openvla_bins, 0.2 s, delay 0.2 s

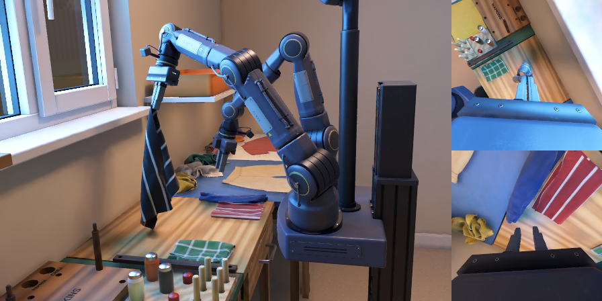R -22 63 1672, -21 94 28, 34 34 -88, 25. L -220 -140 1388, -25 97 -2, -66 -15 74, 2. Base. Camera 1353, -4 -97 -23

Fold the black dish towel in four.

128 128 128 128 128 128 58 128 128 128 128 128 128 12 128 128 128
